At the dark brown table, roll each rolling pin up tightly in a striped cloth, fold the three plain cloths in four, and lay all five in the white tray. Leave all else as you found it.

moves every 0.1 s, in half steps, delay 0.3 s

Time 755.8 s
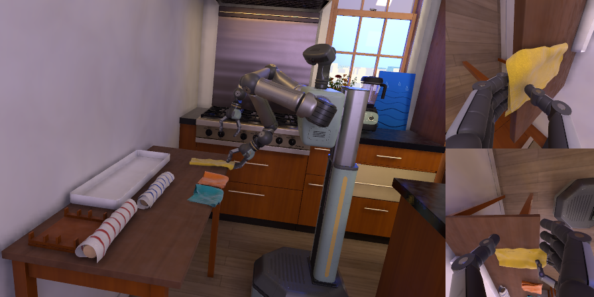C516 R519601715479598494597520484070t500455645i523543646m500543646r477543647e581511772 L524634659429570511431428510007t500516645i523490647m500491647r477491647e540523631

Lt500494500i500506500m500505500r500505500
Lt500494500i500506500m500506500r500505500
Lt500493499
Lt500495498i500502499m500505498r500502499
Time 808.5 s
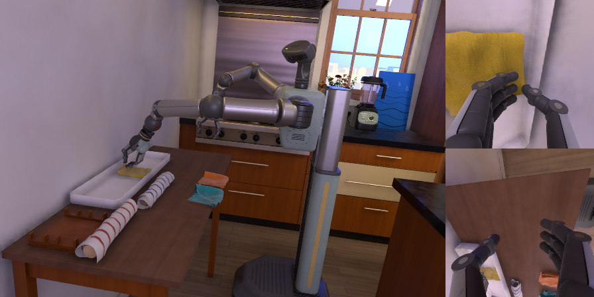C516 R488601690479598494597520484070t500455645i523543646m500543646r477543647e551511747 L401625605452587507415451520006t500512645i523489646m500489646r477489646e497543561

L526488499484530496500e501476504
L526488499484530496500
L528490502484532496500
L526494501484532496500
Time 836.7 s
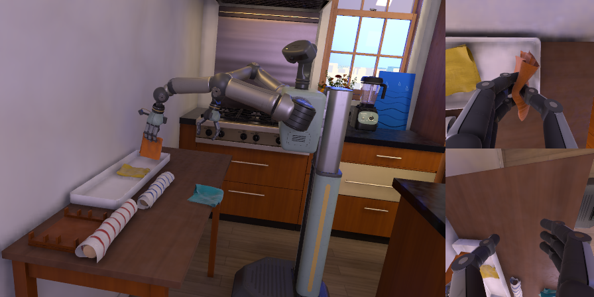C516 R487601684479598494597520484070t500455645i523543646m500543646r477543647e550511741 L420604641481597517526488596001t500507646i523495646m500489649r477497646e503525590

L501516476508500499500
L501516476508500499500
L501516476510500499500
L500516472510500499500
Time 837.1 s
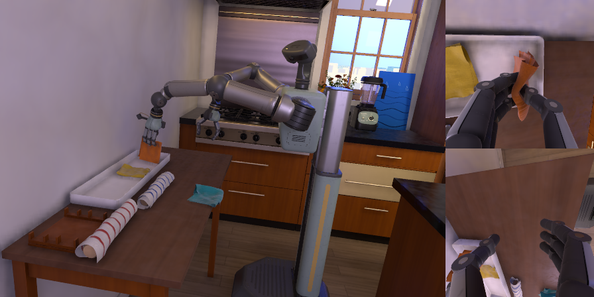C516 R487601684479598494597520484070t500455645i523543646m500543646r477543647e550511741 L420608638482596523526482595001t500507646i523495646m500489649r477497645e500527581

L500518470510500499500
L498518469510500499500
L500518472510500499500
L500518470508500499500
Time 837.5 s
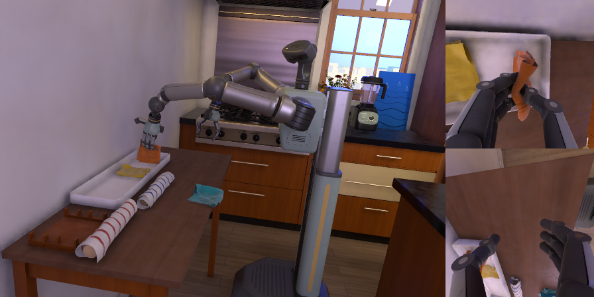C516 R487601684479598494597520484070t500455645i523543646m500543646r477543647e550511741 L419612633483594530525475593001t500507646i523495646m500489649r477497645e498529571

L498516469508500499500
L498518469506500499500
L500520470506500499500
L500518470506500499500
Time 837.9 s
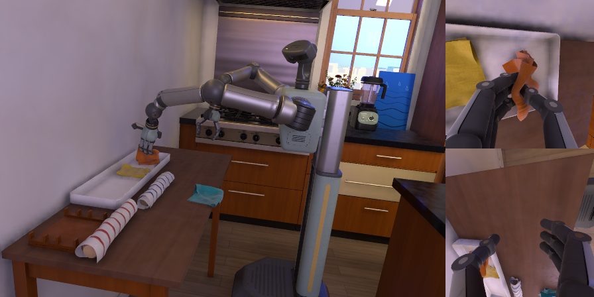C516 R487601683479598494597520484070t500455645i523543646m500543646r477543647e550511741 L418617627484592536525468591001t500507646i523495646m500489649r477497645e497531563

L498516469506500499500
L499516474506500499500
L499514474504500501500
L499510478
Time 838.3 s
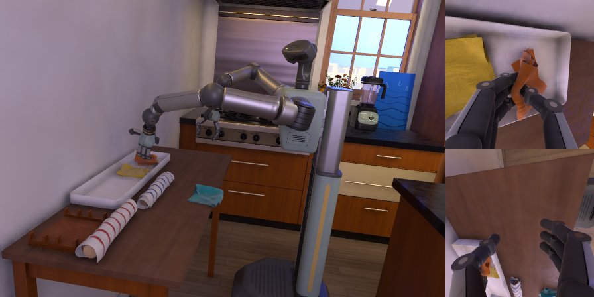C516 R487601683479598494597520484070t500455645i523543646m500543646r477543647e550511741 L418621621485590540525464590001t500507646i523495646m500489649r477497645e497535557

L499510478502500500500
L501510480
L500508482
L500506484502500500500
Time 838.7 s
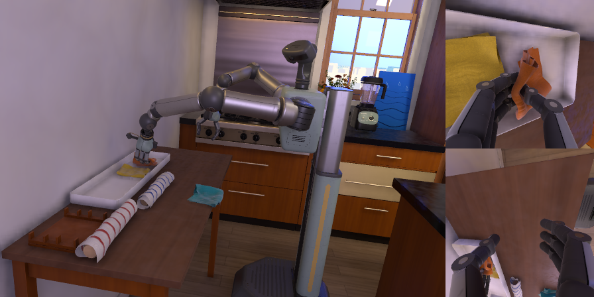C516 R487601683479598495597520484070t500455645i523543646m500543646r477543647e550511741 L417625615485589543525462589001t500507646i523495646m500489649r477497645e497537553

L502504488
L501502490
L503500494
L503500496
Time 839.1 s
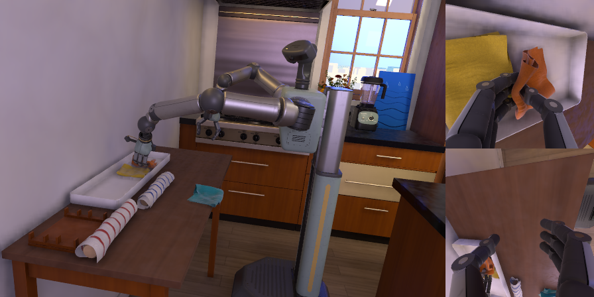C516 R487601683479598495597520484070t500455645i523543646m500543646r477543647e550511741 L416627612485589544525460588001t500507646i523495646m500489649r477497645e497538551

hold
hold
hold
hold
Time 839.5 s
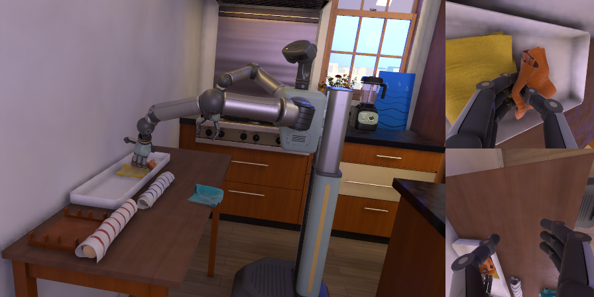C516 R487601683479598495597520484070t500455645i523543646m500543646r477543647e550511741 L416627611485589544525460588001t500507646i523495646m500489649r477497645e497538550

hold
L502496500
hold
L502498500
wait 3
L503498504
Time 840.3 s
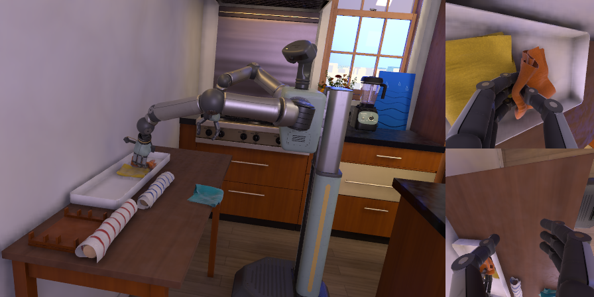C516 R487601683479598495597520484070t500455645i523543646m500543646r477543647e550511741 L416627611485589544525460588001t500507646i523495646m500489649r477497645e497538551

L503500508
L505500511
L505500509
L503500504
hold
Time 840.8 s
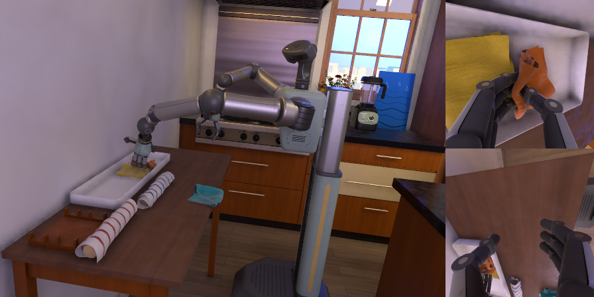C516 R487601683479598495597520484070t500455645i523543646m500543646r477543647e550511741 L416627613485589544525460588001t500507646i523495646m500489649r477497645e497539552

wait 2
L504498501t500492496i500500499m500508497r500499500
L504498503t500505499i500490501m500498498r500489501
L504496503t500519499i500482501m500486498r500482501
Lt500524500i500478501m500484498r500478501
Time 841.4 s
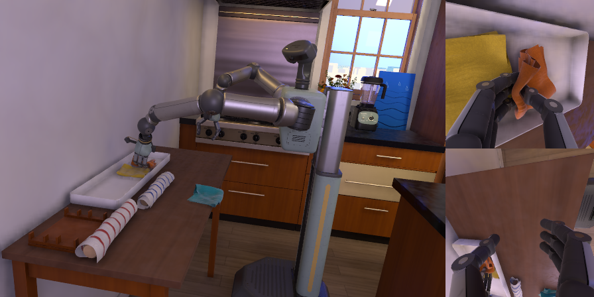C516 R487601683479598495597520484070t500455645i523543646m500543646r477543647e550511741 L416628613485589544525460588001t500507646i523495646m500489649r477497645e497539552

L504494499m500484499r500482500
L504494497t500512500m500491500
L503494494r500494500
L503496492
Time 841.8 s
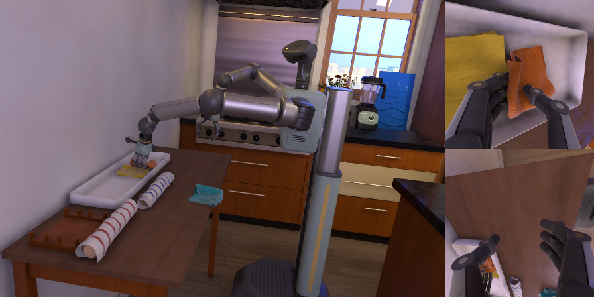C516 R487601683479598495597520484070t500455645i523543646m500543646r477543647e550511741 L416627614485589544525460588028t500523645i523477647m500477647r477479647e497538552

L503496494
L503496494
L503496494
L503496494
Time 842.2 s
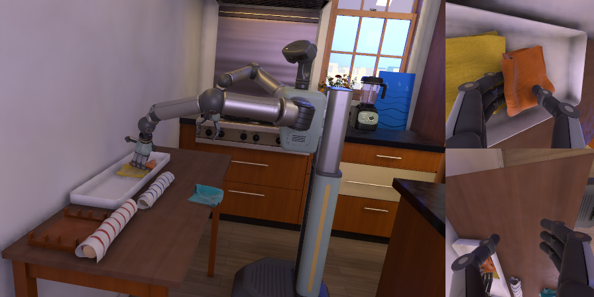C516 R487601683479598495597520484070t500455645i523543646m500543646r477543647e550511741 L417627613485589544525460588042t500531645i523471647m500471647r477471646e497538551

L503494494
hold
L503496494
L503496492
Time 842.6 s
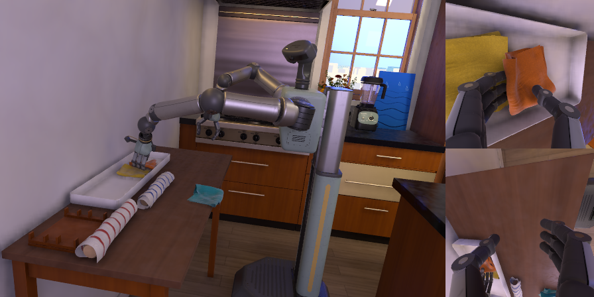C516 R487601683479598495597520484070t500455645i523543646m500543646r477543647e550511741 L417626612485589544525460588042t500531645i523471647m500471647r477471646e497537551

L502494488
L502492484
L502484482
L503476480498500500500
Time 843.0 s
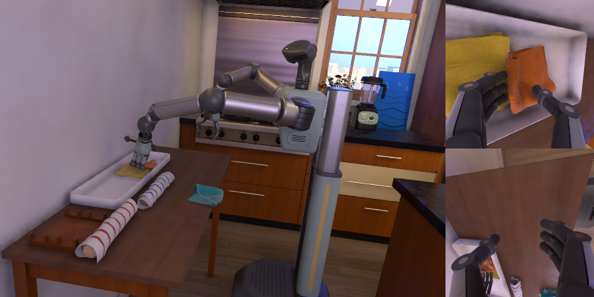C516 R487601683479598495597520484070t500455645i523543646m500543646r477543647e550511741 L416626611485589544525460588042t500531645i523471647m500471647r477471646e497537550

L504466482494500501500
L508458489490500503500
L513450492486500502500
L517446492484500502500
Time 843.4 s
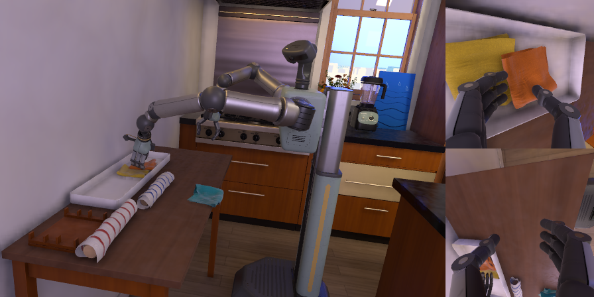C516 R487601683479598495597520484070t500455645i523543646m500543646r477543647e550511741 L416622607485589543525461589042t500531645i523471647m500471647r477471646e498533547

L511462495488500500500
hold
L502500498
hold
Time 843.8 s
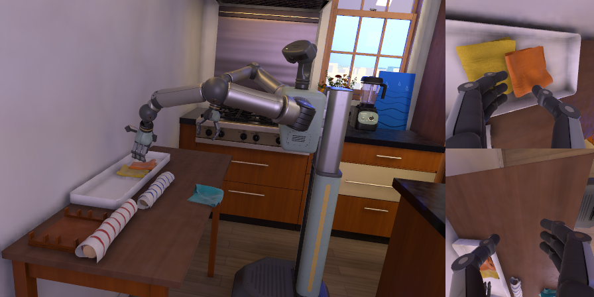C516 R487601683479598495597520484070t500455645i523543646m500543646r477543647e550511741 L418612605483593534525471592042t500531645i523471647m500471647r477471646e500524549

L506498499500498500500t500502500i500498500m500498500r500498500
L520494501500488498500t500505500i500495500m500495500r500495500
L534490505501476496500t500508500i500492500m500492500r500492500
L540488505499470496500t500508500i500493500m500492500r500492500
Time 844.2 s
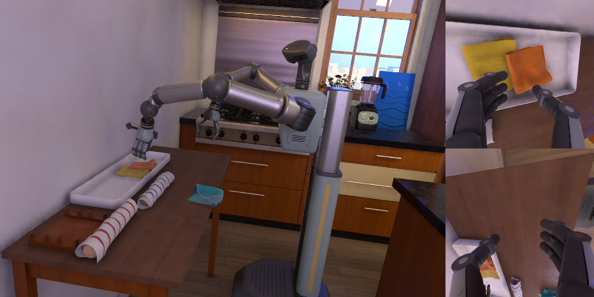C516 R487601683479598495597520484070t500455645i523543646m500543646r477543647e550511741 L418611605484593533525472593042t500531645i523471647m500471647r477471646e500524549

L540488505499470496500i500495500m500495500r500495500
L542492506499470494500t500503500
L540494503501470494500
L540494505501470494500
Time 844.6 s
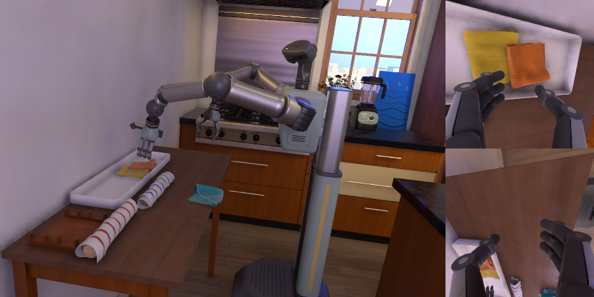C516 R487601683479598495597520484070t500455645i523543646m500543646r477543647e550511741 L425610606481594529507472596056t500538645i523464647m500464647r477464647e502521543

L540494505499470494500
L541494508499470494500
L542496506499470494500
L542498506499470494500
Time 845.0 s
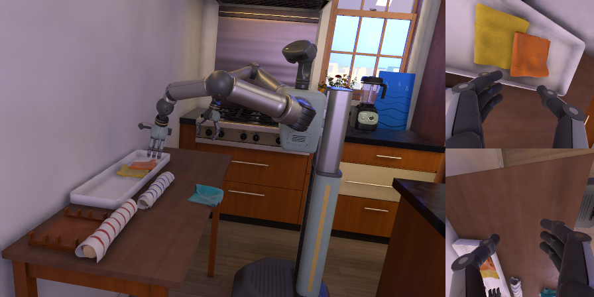C516 R487601683479598495597520484070t500455645i523543646m500543646r477543647e550511741 L433609607479595524484472595059t500539645i523462647m500463647r477463646e503520539

L540498505499468494500
L540498505501470496500
L540500505503470496500
L542500506504470497500
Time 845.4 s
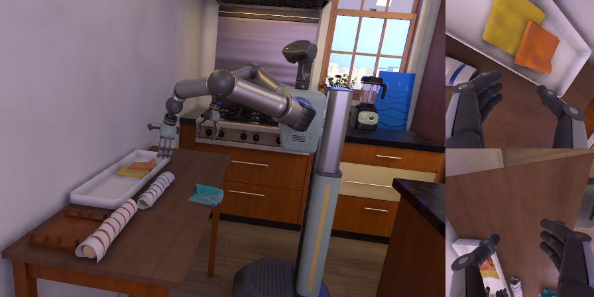C516 R487601683479598495597520484070t500455645i523543646m500543646r477543647e550511741 L442608608478596518461474588059t500539645i523462647m500463647r477463646e503520538

L541500508504470497500
L539502507503470496500
L539504507503470496500
L542504506502470498500
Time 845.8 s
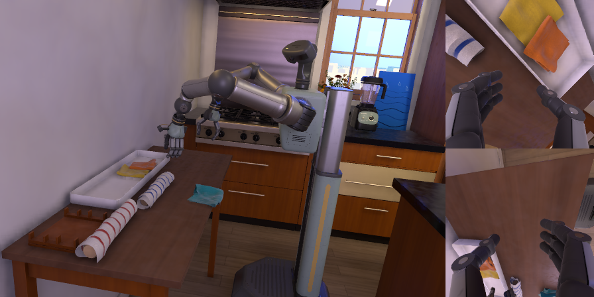C516 R487601683479598495597520484070t500455645i523543646m500543646r477543647e550511741 L450609609476596515441474576059t500539645i523462647m500463647r477463646e504520537

L540504505504470499500
L540506505504470497500
L539506507504470497500
L541506508503470496500
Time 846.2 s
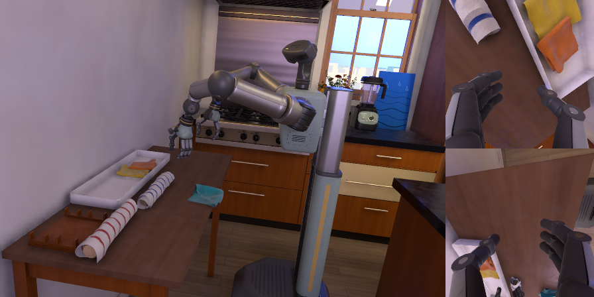C516 R487601683479598495597520484070t500455645i523543646m500543646r477543647e550511740 L459610611475596511425474560059t500539645i523462647m500463647r477463646e503521537

L541508508503470496500
L539510507502470498500e496496518
L539510507504470499500e499484522
L539508507504470497500e499486522
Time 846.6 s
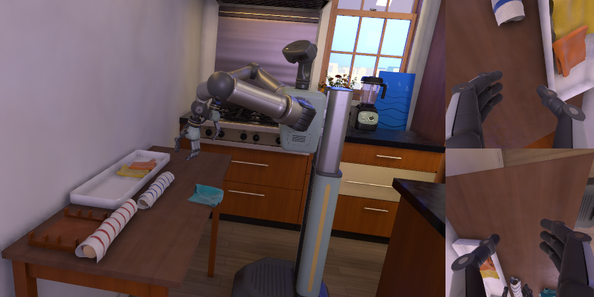C516 R487601683479598495597520484070t500455645i523543646m500543646r477543647e550511740 L467611612475597508412474541059t500539645i523462647m500463647r477463646e502522539

L537510507503472496500e497492522
L524506503502484498500e500492518
L510500499500494498500e499496506
Le499500504
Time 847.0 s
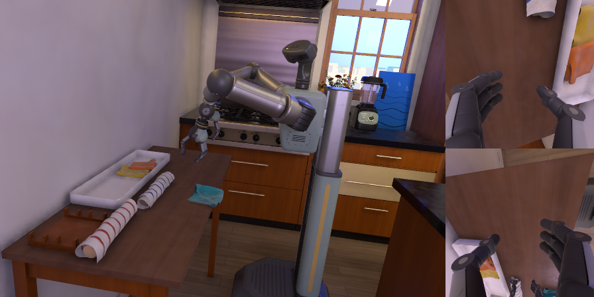C516 R487601683479598495597520484070t500455645i523543646m500543646r477543647e550511740 L476614614475597504405475519059t500539645i523462647m500463647r477463646e502519543

hold
hold
hold
B498506500
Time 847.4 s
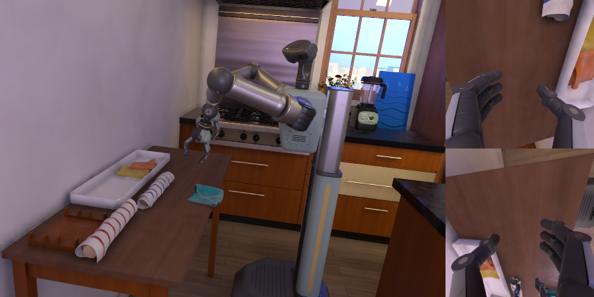C516 R487601683479598495597520484070t500455645i523543646m500543646r477543647e550511740 L477614614476597503404476514059t500539645i523462647m500463647r477463646e502518544

B493516500
B488527500
L504498488 B484537500
B481546500
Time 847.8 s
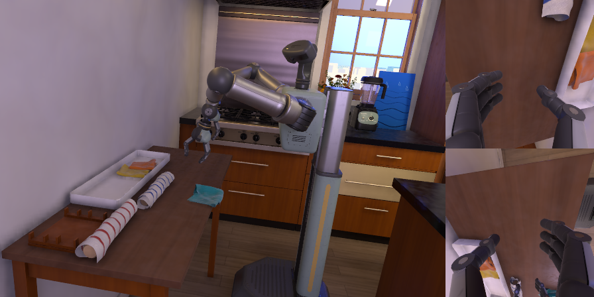C516 R488602683479598494597520484070t500455645i523543646m500543646r477543647e551511737 L478614613476597503404476514059t500539645i523462647m500463647r477463646e503518541

B478553500
B476557500
B476558500
B476559500
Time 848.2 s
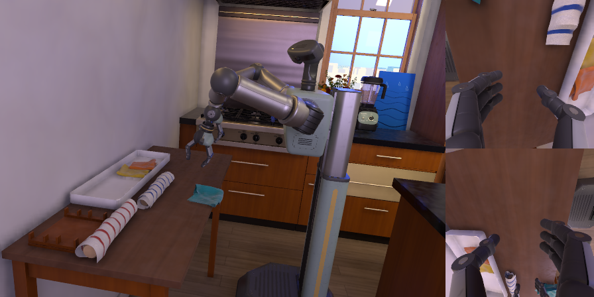C516 R493601663479598494597520484070t500455645i523543646m500543646r477543647e556511717 L483614594476597503404476514059t500539645i523462647m500463647r477463646e509518520

B477556501
B478551501
B481545500
B484536500
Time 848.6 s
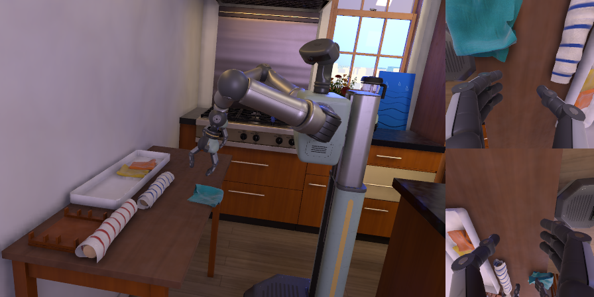C516 R499601636479598495597520484070t500455645i523543646m500543646r477543647e563511690 L489614567476597503404476514059t500539645i523462647m500463647r477463646e515518494

B489526500
B493516500
hold
hold
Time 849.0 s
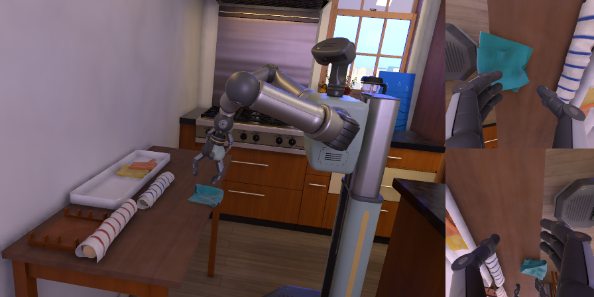C516 R505601616479598495597520485070t500455645i523543646m500543646r477543647e567511673 L495614547476597504404476514059t500539645i523462647m500463647r477463646e520518476

hold
hold
hold
hold
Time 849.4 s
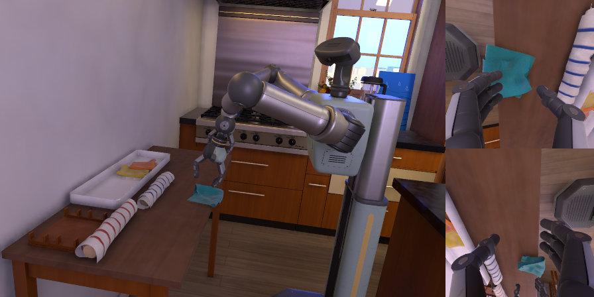C516 R505601615479598495597520484070t500455645i523543646m500543646r477543647e568511672 L495615545476597503404476514059t500539645i523462647m500463647r477463646e520518475

hold
hold
hold
hold
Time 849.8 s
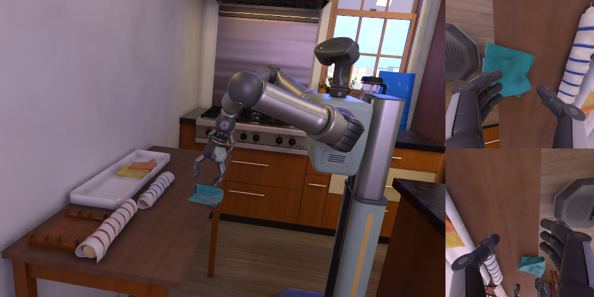C516 R505601614479598495597520484070t500455645i523543646m500543646r477543647e568511672 L495614545476597503404476514059t500539645i523462647m500463647r477463646e520518475

L522504499501500506500
L540512499502500512500
L547516498504500517500
L543516498504500517500
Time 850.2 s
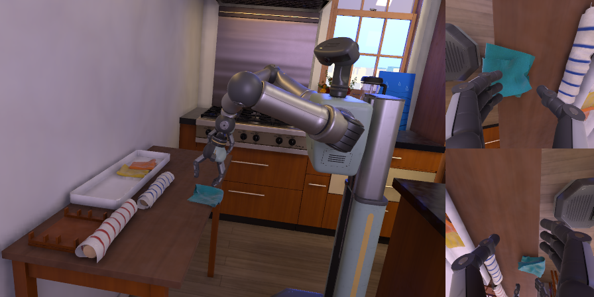C516 R505601614479598494597520484070t500455645i523543646m500543646r477543647e568511671 L495615545476597503404476514059t500539645i523462647m500463647r477463646e520518475

L538514499502500516500e499488526
L534516501502500516500e501476538
L531516498502500516500e498486542
L529516498502500516500
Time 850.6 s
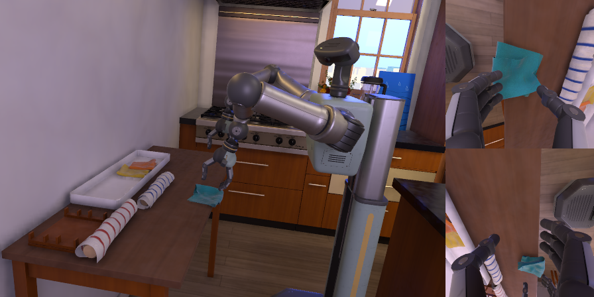C516 R505601614479598495597520484070t500455645i523543646m500543646r477543647e568511672 L505618545464593505408464513059t500539645i523462647m500463647r477463646e520518478

L525516497502500516500
L521518497502500518500e496498558
L519516496504500519500e504488573
L519516496504500519500e506496579
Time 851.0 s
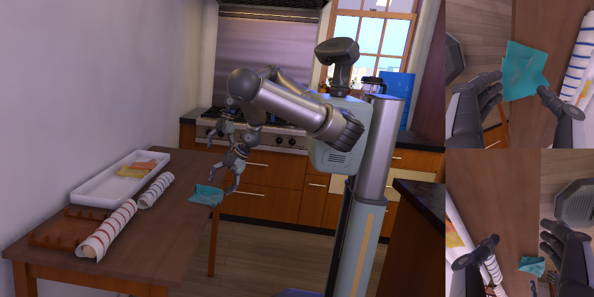C516 R505601614479598494597520484070t500455645i523543646m500543646r477543647e568511672 L510622545453588507413452513059t500539645i523462647m500463647r477463646e519516488

L514516498502500516500e507508582
L510518497502500516500e507512582
L506518499502500514500e510514576
L506520499502500512500e513514572
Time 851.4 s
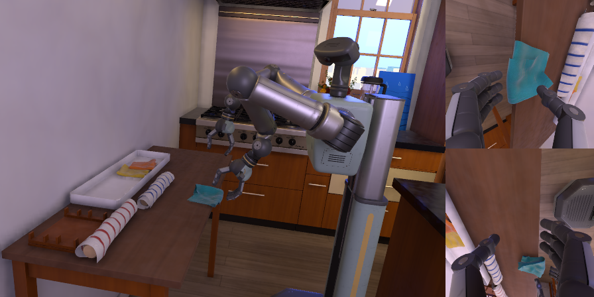C516 R505601615479598495597520484070t500455645i523543646m500543646r477543647e568511671 L513625544441580508421440511059t500539645i523462647m500462647r477463646e520515505

L502520498501500510500e516516565
L500520498501500508500e515518554
L498522498501500508500e513520550
L498520500501500506500e513518542
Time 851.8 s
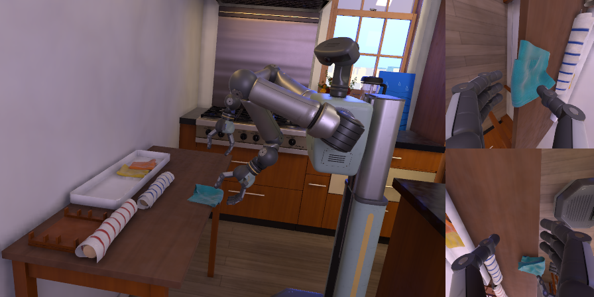C516 R505601615479598494597520484070t500455645i523543646m500543646r477543647e568511671 L514630544433573510427432511059t500539645i523462647m500462647r477463646e523518522

L498512500e509510521
Le501504504
hold
hold
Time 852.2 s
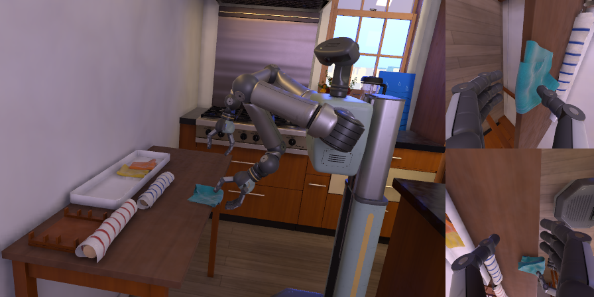C516 R505601615479598494597520484070t500455645i523543646m500543646r477543647e568511671 L513634545429570510431428510059t500539645i523462647m500462647r477463646e527522531

hold
hold
L503500496
hold
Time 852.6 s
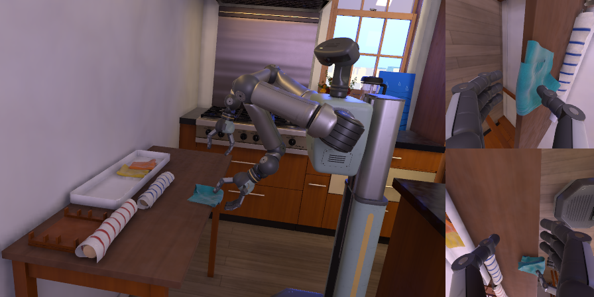C516 R505601615479598494597520484070t500455645i523543646m500543646r477543647e568511671 L513634545429570510431428510059t500539645i523462647m500462647r477463646e527522531

hold
hold
L486498500
L469500504500500502500
L465500503
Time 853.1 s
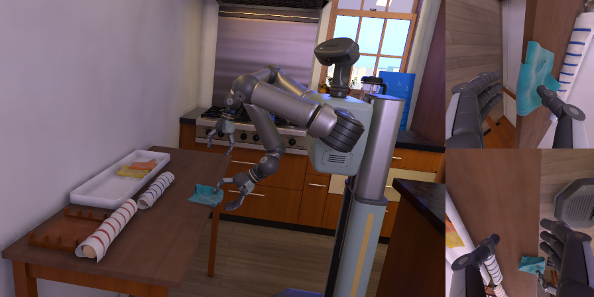C516 R505601615479598494597520484070t500455645i523543646m500543646r477543647e568511671 L513634544429570510431428510059t500539645i523462647m500462647r477463646e526522531

L471500502
L478498501
L486496500
L494494499
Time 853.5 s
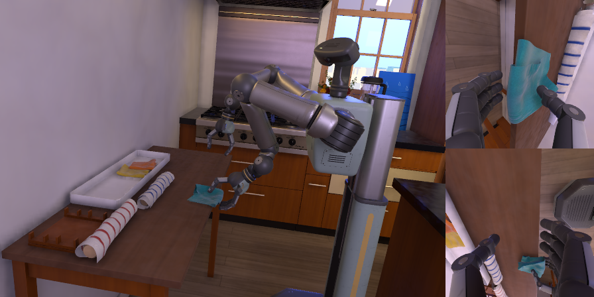C516 R505601614479598494597520484070t500455645i523543646m500543646r477543647e568511671 L506635545429569510431428510059t500539645i523462647m500462647r477463646e524520523

L498490498
L500486498
L502482498
L502486498
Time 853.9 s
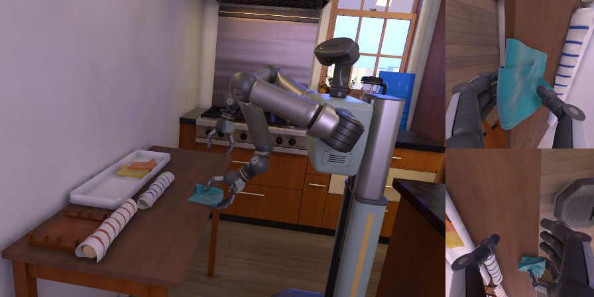C516 R505601615479598494597520484070t500455645i523543646m500543646r477543647e568511672 L503634546429569510431428510059t500539645i523462647m500462647r477463646e523519520

hold
hold
hold
L502500498t500496500i500503500m500504500r500503500
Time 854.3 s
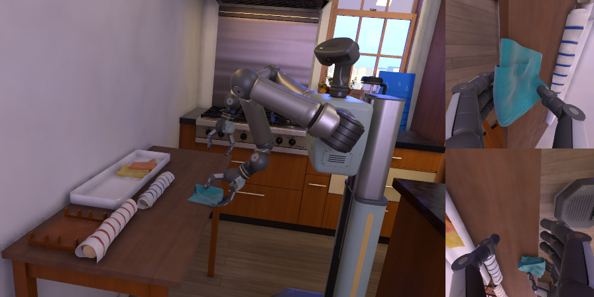C516 R505601615479598494597520484070t500455645i523543646m500543646r477543647e568511671 L503631546429569510431428510059t500539645i523462647m500462647r477463646e523516519

L504500499t500495500i500505500m500505500r500505500
L506500499t500495500m500505500
L506500497t500495500i500505500m500505500r500505500
L506502497t500495500i500505500m500505500r500505500
L506502497t500495500i500505500m500505500r500505500
L506500497t500494500i500505500m500505500r500505500
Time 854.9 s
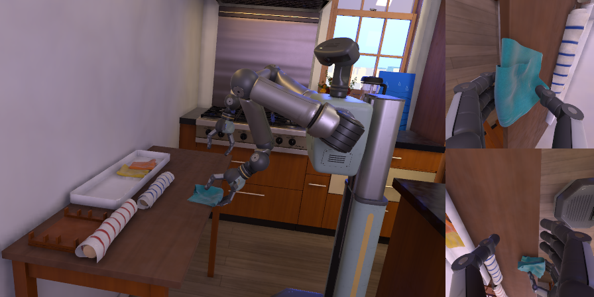C516 R505601615479598494597520484070t500455645i523543646m500543646r477543647e568511671 L504631546429569510431428510051t500535645i523466647m500467647r477467647e523517519

L506500499t500494500i500505500m500505500r500505500
L506500499t500494500i500505500m500505500r500505500
L506500497t500494500i500505500m500505500r500505500
L506500497t500494500i500505500m500505500r500505500
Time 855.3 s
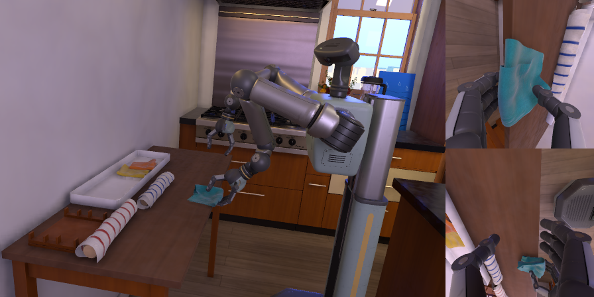C516 R505601615479598494597520484070t500455645i523543646m500543646r477543647e568511671 L504632545429569510431428510040t500530645i523472647m500472647r477472647e523518521

Lt500494500i500505500m500505500r500505500
L504500499t500494500i500505500m500505500r500505500
L506500497t500494500i500505500m500505500r500505500
L506500497t500494500i500505500m500505500r500505500
